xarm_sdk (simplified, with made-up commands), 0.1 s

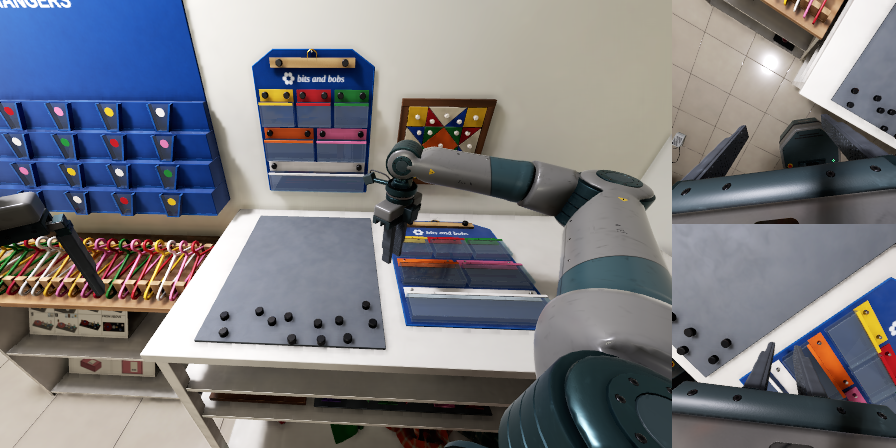R 496 -492 888, 0 -1 -100, 15 -99 1, 32. L 608 156 1018, 0 0 -100, 0 -100 0, 128. Base. Head -35 33. Camera 128 -53 1344, 69 -48 -55, -57 -82 0
right.set_servo_cartesian([496.2, -492.1, 887.6, 179.5, 0.0, 8.7])
right.set_gripper_position(214)
left.set_servo_cartesian([608.0, 155.7, 1018.1, -179.9, 0.1, 0.1])
left.set_gripper_position(850)
base.move(0.0, 0.0, 0.0)
head.move(-35.0, 32.9)

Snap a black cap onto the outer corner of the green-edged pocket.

right.set_servo_cartesian([521.6, -402.7, 887.2, 179.9, -0.2, -2.1])
left.set_servo_cartesian([608.0, 155.6, 1018.1, -179.9, 0.2, 0.1])
base.move(-0.1, 0.0, 0.0)
head.move(-34.9, 33.0)
